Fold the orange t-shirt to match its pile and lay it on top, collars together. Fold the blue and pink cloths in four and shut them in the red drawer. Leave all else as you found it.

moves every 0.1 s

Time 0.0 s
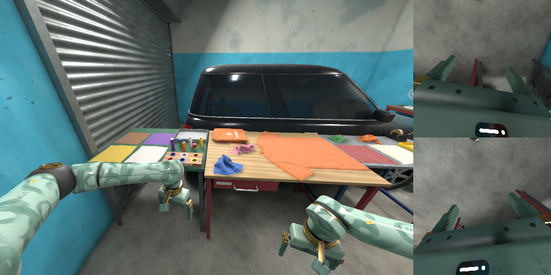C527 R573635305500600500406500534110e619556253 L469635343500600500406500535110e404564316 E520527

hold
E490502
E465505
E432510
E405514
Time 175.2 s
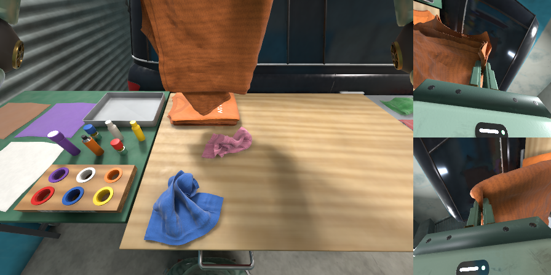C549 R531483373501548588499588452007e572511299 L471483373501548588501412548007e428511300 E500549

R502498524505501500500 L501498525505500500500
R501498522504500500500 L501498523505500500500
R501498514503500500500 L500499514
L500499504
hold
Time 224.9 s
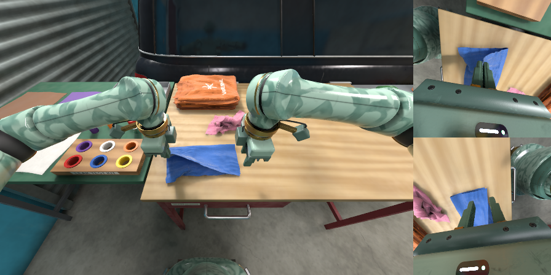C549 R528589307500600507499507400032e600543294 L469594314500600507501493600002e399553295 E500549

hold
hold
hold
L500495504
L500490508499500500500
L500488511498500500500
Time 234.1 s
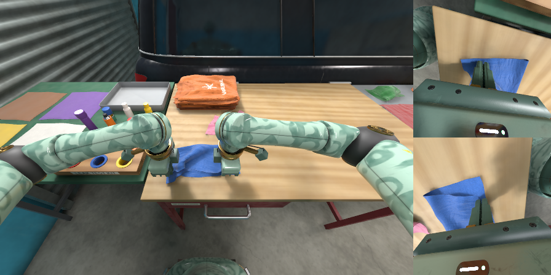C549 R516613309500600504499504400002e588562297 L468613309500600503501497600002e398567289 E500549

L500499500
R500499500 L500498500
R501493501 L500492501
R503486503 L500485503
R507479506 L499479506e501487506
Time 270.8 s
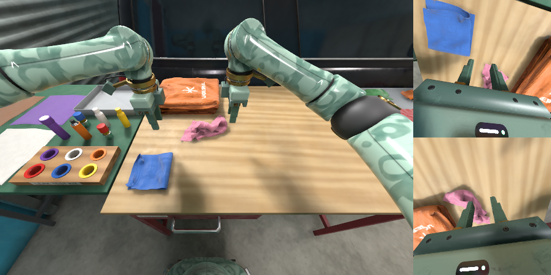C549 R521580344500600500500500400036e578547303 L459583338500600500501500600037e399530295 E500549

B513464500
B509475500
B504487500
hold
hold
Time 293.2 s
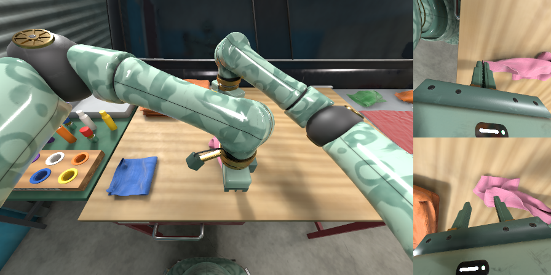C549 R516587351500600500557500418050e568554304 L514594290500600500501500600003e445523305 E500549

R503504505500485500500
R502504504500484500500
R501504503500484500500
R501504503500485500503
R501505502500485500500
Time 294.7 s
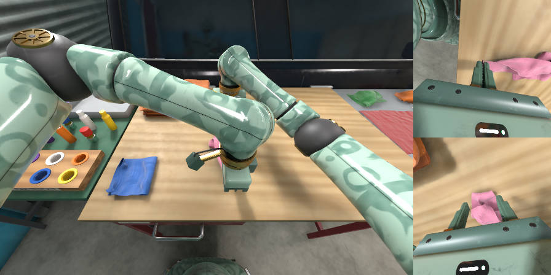C549 R519596355500600500599500488060e564561302 L514594290500600500501500600003e445523305 E500549

R501505502500486500500
R501503501500491500500
hold
hold
R500499499
R499499498500499501495
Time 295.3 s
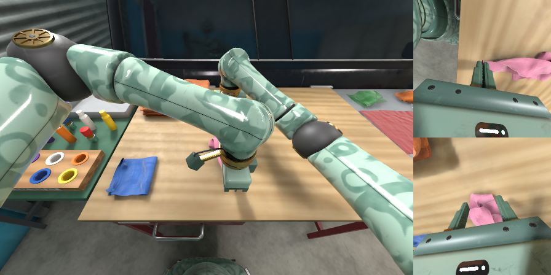C549 R519597356500600500600500499060e563563302 L514594290500600500501500600003e445523305 E500549

R499501494499496505500
R500502490498492510494
R500503488497490513500
R500503488497490513496
R499503488497490513500
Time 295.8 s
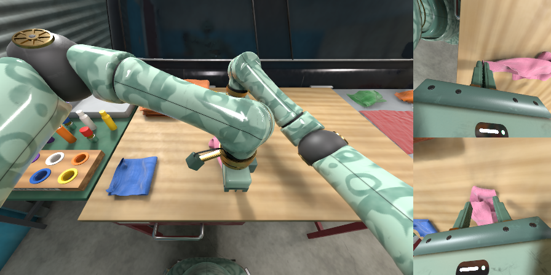C549 R519598352483598496598517512046e569569299 L514594290500600500501500600003e445523305 E500549

R499503488497490513495
R500503488498489513500
R500503487498490513495
R499503487497490514500
R499504488497490513497
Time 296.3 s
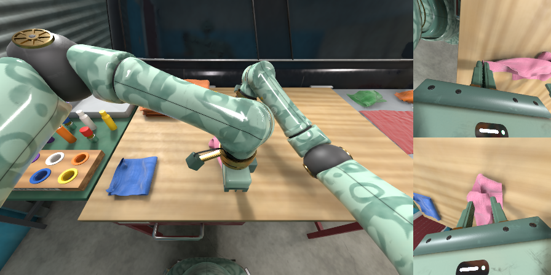C549 R518600345461591487587541528036e574576295 L514594290500600500501500600003e445523305 E500549

R499512493498494508500
R499520497e493515492
R499520499e491514493
R500515499
R500508499
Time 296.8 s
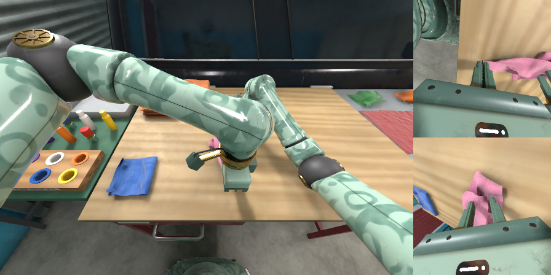C549 R518608344456588483582548532033e572583291 L514594290500600500501500600003e445523305 E500549

R500503499
hold
hold
R499500499500499500497
R497500499500499500492
R496500498500500500496
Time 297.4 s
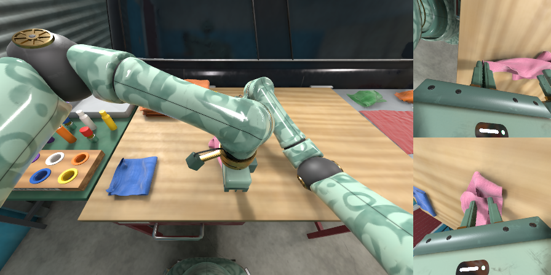C549 R517609343456588482582547533025e571584291 L514594290500600500501500600003e445523305 E500549

R496500498500501500495
R497501498
R497501499500500500496
hold
R499500499500500500492
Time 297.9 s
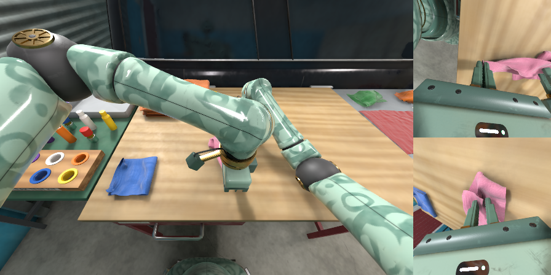C549 R516610343456588482582547532016e571584291 L514594290500600500501500600003e445523305 E500549

R500500499500500500492
R501501499500500500495
hold
hold
hold
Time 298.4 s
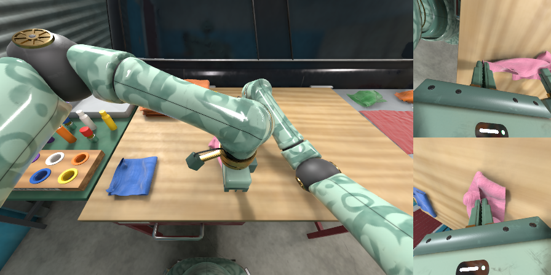C549 R516610343456588482582548532003e571584290 L514594290500600500501500600003e445523305 E500549

R500498500
R502492500
R503485499
R504478499
R505476499
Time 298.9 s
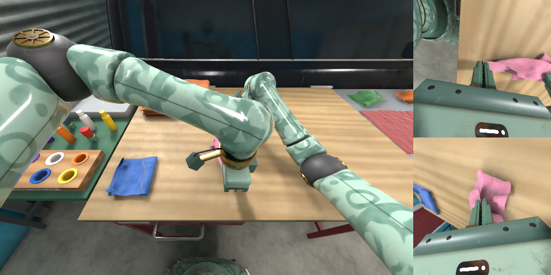C549 R517603343456588483582547532003e573582292 L514594290500600500501500600003e445523305 E500549

R504483500
hold
hold
hold
hold
R500495499500503497500 L498497500500507500500
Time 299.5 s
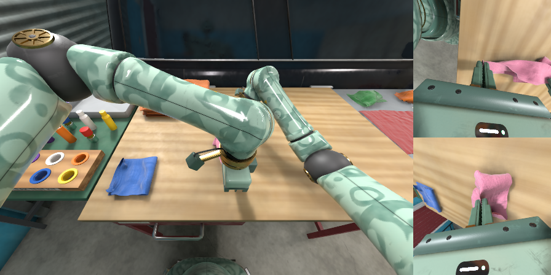C549 R518601343456588482582547532003e575579293 L514594290500600500501500600003e445523305 E500549

R501491499500506495500 L497494501500513500500
R501489499499508494500 L496493501500516500500
R501489499499508494500 L496493501501516500500
R502489499499508494500 L496493501501516500500
R502489499499508494500 L496492501500516500500
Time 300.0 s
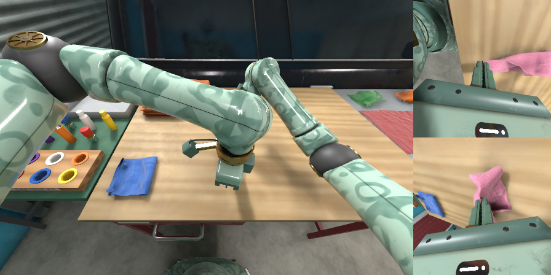C549 R519596343463592487590539520003e577574295 L513590291500600500527500596003e442524305 E500549

R501489499498509494500 L496492501500516500500
R501489499499509494500 L496493501500516500500
R502489499499508494500 L496493501500516500500
R502489499499508494500 L496492501500516500500
R501489499499508494500 L495493501500516501500
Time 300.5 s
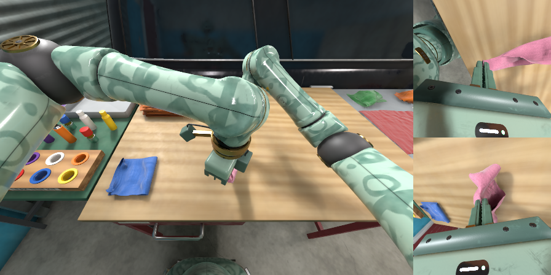C549 R520590342472595490596529505003e579566298 L510587292500600500554500584003e439525305 E500549

R501489498499508495500 L494493501500515500500
R503489498499509496500 L493492501501516499500
R503489497499509497500 L492491502501516498500
R502489497500509497500 L492491502502516498500
R502489497500509497500 L491491503502516497500
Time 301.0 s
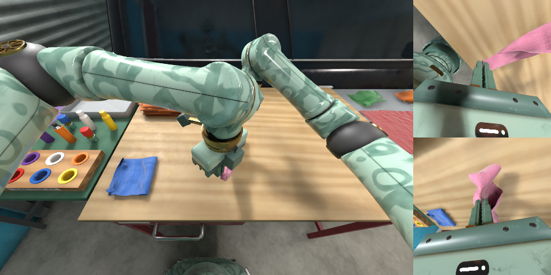C549 R521585341477597492597522490003e582560300 L507583293502600501576497565003e434526306 E500549

R503489496500509497500 L490491503502516497500
R503489496500508497500 L490491503501516498500
R503489496500508497500 L490491502501516498500
R503488497500509497500 L490491502501517497500
R503489497500509497500 L490491503502516497500
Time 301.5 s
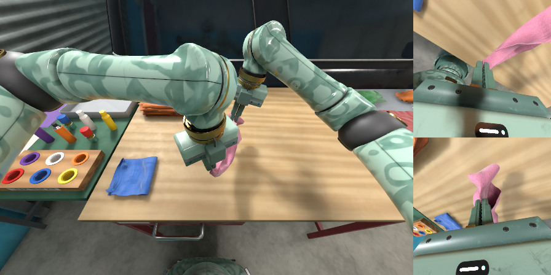C549 R522579340482598496595517474003e585553300 L502578295508600502591492540003e425529305 E500549

R503489497500509497500e503491500 L490491503502516498500
R503489496500509498500 L491491502502516498500
R503489496500509498500 L491491503501516497500e487510498
R503489497500509497500 L491490502501516497500e487511498
R503489497500509497500 L490491503502517498500
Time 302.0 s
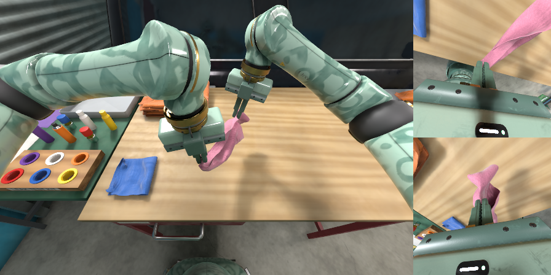C549 R524574338486599499590512459003e587547300 L497573296514599501598486511003e418534304 E500549

R503488496500509497500 L490490503502517498500
R503490495500508497500 L491491502501515498500
R501494497500505498500 L494494501501509498500
hold
R500499499
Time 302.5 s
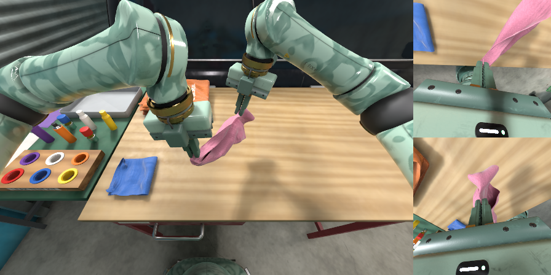C549 R525570337490599500586509449003e588542300 L493570298518598500598482490003e414536303 E500549

hold
hold
R501496498500503500500 L497497501502505500500
R502492495501508499500 L494492503504511499500
R502489493502511499500 L491489503506514497500
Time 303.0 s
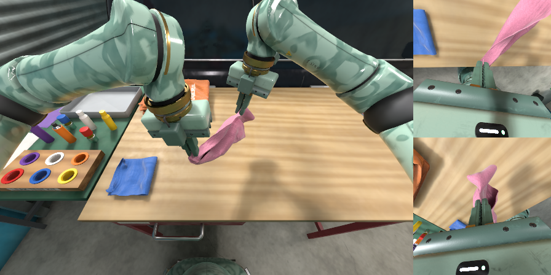C549 R525568336490600501583509445003e588540300 L492568298518598502597482483003e413536302 E500549

R502488492502511499500 L490489503507515497500
R502488492501511499500 L490489504507516497500
R503489492501511499500 L491489505507516497500
R503488492502511498500 L491489504507516497500
R502488491502511498500 L491489504507516498500
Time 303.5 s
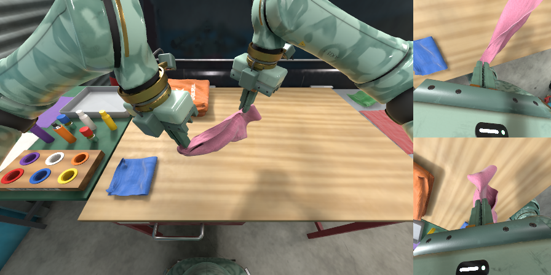C549 R527563332493600506571509430003e592532298 L487563301526596508587480454003e407539300 E500549

R501488491502511499500 L491488504506515498500
R502489492501511499500 L490488504506515497500e493511496
R503489492501511499500 L490489504507516497500e494513496
R502488492502511499500 L490490504507516498500e493509496
R502488491502511498500 L491489504507515498500
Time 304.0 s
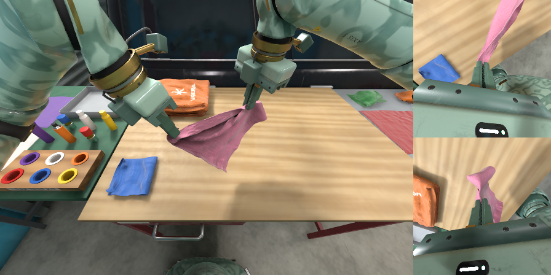C549 R527557328497599510556510417003e593524296 L482557303533594510569484429003e402544298 E500549

R502488491502511498500 L492489504507515497500
R501489490501511499500 L492489504507515498500
R501489489502511501500 L493489504508515499500
R501489489502511502500 L494489505509514500500
R501489488502511502500 L494490505509514500500
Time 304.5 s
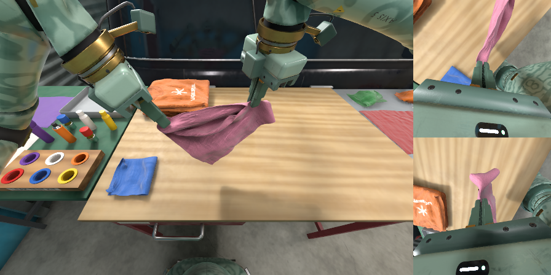C549 R528551323500599514538513409003e595516293 L478551306540591513546493412003e400547296 E500549

R500490488502511502500 L494490505509514499500e495500496
R500490487502511502500 L494490504509514499500
R500489487502511502500 L494490504509513500500
R500489488502511502500 L494490504509513500500
R500490488502511502500 L494490505509514500500e494499497
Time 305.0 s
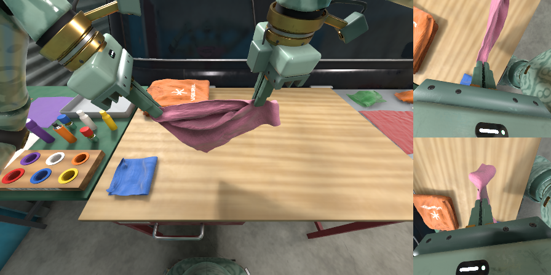C549 R528546317499598518519518403003e597509289 L475546309545588518523508403003e398548295 E500549

R500490488502511502500 L494490505509514500500e494499497
R500490487503511501500 L494489505509514499500
R501489488503511501500 L494489505508514499500
R501492491502508501500 L495493503506510500500
hold
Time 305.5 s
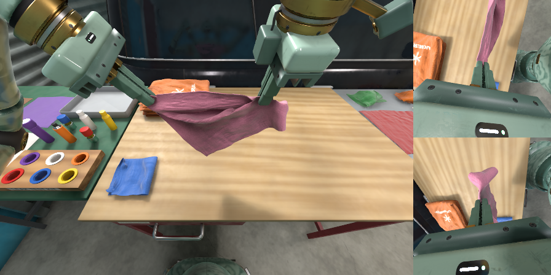C549 R528541311500597523500523403003e598502285 L472541311551584519499522402003e397550294 E500549

hold
hold
hold
hold
hold
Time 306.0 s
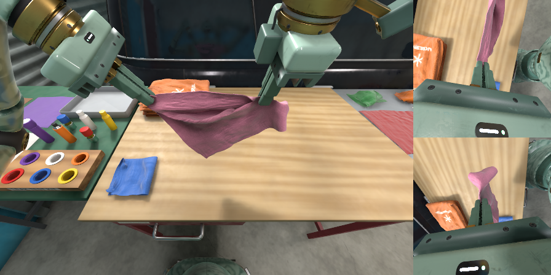C549 R528541311500597523499523403003e598502285 L472541311551584519499523403003e397550294 E500549

hold
hold
hold
R501501499 L499500499
R501508497499500499500 L499507496499499501500
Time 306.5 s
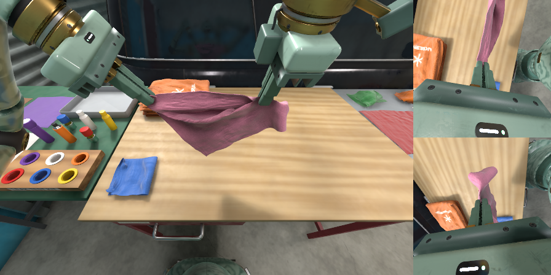C549 R528541311500597523499523403003e598502285 L472541311551584519499523403003e397550294 E500549

R501515494498500500500e501510505 L499515493498499501500
R501519492497500500500 L499520492497499501500
R501520492497500499500 L499520492497500500500
R501520492497500499500 L499520492498500500500
R501520493 L499520493498500501500
